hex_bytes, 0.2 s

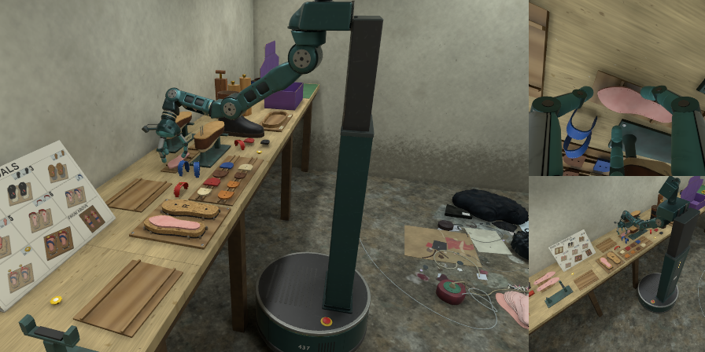R -396 606 1450, 0 100 0, 40 0 92, 80, tips 0 -48 153, 42 24 152, -42 24 153. Base. Camera 1465, 0 44 90, 100 0 0

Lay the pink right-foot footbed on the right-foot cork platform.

7D47FB8F27EE815765752800800800800800800800800800800800800
